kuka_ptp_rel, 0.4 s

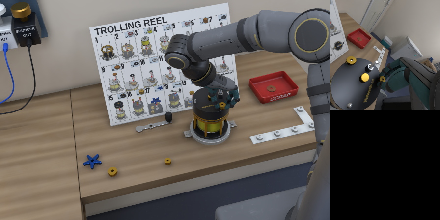R joints 13 42 50 95 -54 93 155, 447 75 963, 1 0 -100, -22 -98 0, 11, tips 11 27 104, 20 50 106, 6 51 105. Torso joints 578. Base. Camera -220 350 1658, 70 -13 -70, -23 -97 -6

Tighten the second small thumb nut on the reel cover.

PTP_REL {A1 16.64, A2 -14.50, A3 10.73, A4 22.69, A5 -15.60, A6 -28.48, A7 -28.90}
GRIP(18.6)
SET_thumb({thumb_x -1.3, thumb_y -7.3, thumb_z 0.9})
SET_index({index_x 0.6, index_y 5.9, index_z 0.6})
SET_middle({middle_x 0.6, middle_y 5.4, middle_z 0.8})
